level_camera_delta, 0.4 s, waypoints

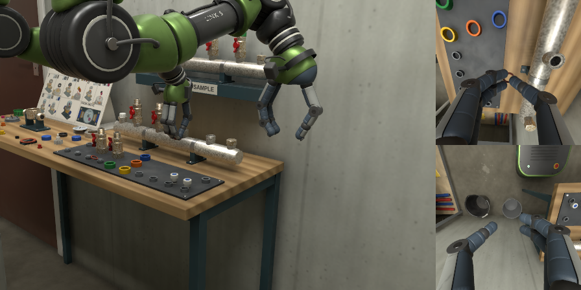R 135 180 751, -1 100 0, -84 0 54, 37, tips 0 -28 146, 12 27 147, -12 27 147. L -101 284 1097, 0 100 0, 59 0 81, 2, tips 0 10 145, 12 -9 146, -12 -9 147. Base. Camera 375, 1 28 96, 100 -3 0

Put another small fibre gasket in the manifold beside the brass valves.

R500500500t500500500i500500500m500500500 L510454575500493500498t500496498i500504499m500504499 B500500500
